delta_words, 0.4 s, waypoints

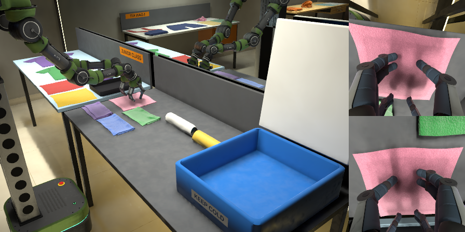R -289 797 2018, 0 100 0, -81 0 -59, 40, tips 0 -29 145, 12 28 147, -12 28 147. L -361 798 2133, 0 100 0, 81 0 59, 39, tips 0 29 145, 12 -28 146, -12 -27 146. Base. Camera 1644, -2 42 91, 100 4 0

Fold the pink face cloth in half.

R down 28 tipaway 0t500500500i500500500m500500501 L left 1 down 27 near 1 tipaway 0 open 1t500500500i500501500m500501500 B500500500
